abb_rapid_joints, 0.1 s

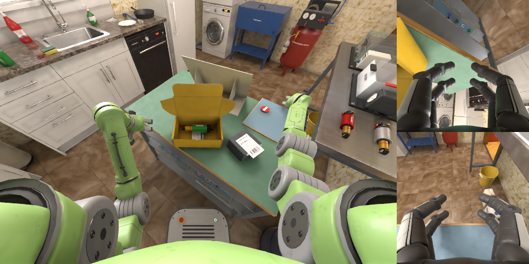R joints 30 44 19 29 157 47 -88, 751 -614 850, 62 -50 -61, -63 -78 0, 60, tips 19 -38 147, 18 38 146, -18 38 147, -18 -37 146. L joints 14 -27 71 91 55 -131 -53, 513 271 922, 52 0 -85, 1 100 0, 30, tips 18 23 146, 18 -23 147, -18 -23 146, -18 23 147. Torso joints 606. Base. Head 0 54. Camera 107 -1 1443, 58 0 -81, 0 -100 0
T_ROB_R: MoveAbsJ [29.6,44.1,19.4,28.7,156.7,46.9,-87.9], vmax, fine, tool0;
T_ROB_R: g_MoveTo 60.0;
T_ROB_R: Set_thumb [18.5,-38.0,146.7];
T_ROB_R: Set_index [18.4,38.0,146.4];
T_ROB_R: Set_middle [-18.4,37.6,147.0];
T_ROB_R: Set_ring [-18.4,-37.5,146.4];
T_ROB_L: MoveAbsJ [14.2,-27.1,71.2,90.8,55.4,-130.7,-53.1], vmax, fine, tool0;
T_ROB_L: g_MoveTo 29.8;
T_ROB_L: Set_thumb [18.0,22.5,146.3];
T_ROB_L: Set_index [18.4,-23.2,146.6];
T_ROB_L: Set_middle [-18.4,-22.7,146.3];
T_ROB_L: Set_ring [-18.4,22.6,146.7];
Set_torso [606.5];
Set_base [0.0,0.0,0.0];
Set_head [0.1,54.4];

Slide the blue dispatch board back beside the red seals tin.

T_ROB_R: MoveAbsJ [29.7,44.8,17.8,26.8,157.0,43.5,-86.1], vmax, fine, tool0;
T_ROB_R: g_MoveTo 60.3;
T_ROB_R: Set_thumb [18.5,-38.2,146.7];
T_ROB_R: Set_index [18.4,38.2,146.5];
T_ROB_R: Set_middle [-18.4,37.9,147.0];
T_ROB_R: Set_ring [-18.4,-37.8,146.4];
T_ROB_L: MoveAbsJ [14.3,-27.2,70.6,91.2,55.0,-130.1,-53.6], vmax, fine, tool0;
T_ROB_L: g_MoveTo 29.6;
T_ROB_L: Set_thumb [18.1,21.9,146.3];
T_ROB_L: Set_index [18.4,-23.4,146.5];
T_ROB_L: Set_middle [-18.4,-22.8,146.2];
T_ROB_L: Set_ring [-18.4,22.6,146.8];
Set_torso [609.7];
Set_base [-0.1,0.1,0.0];
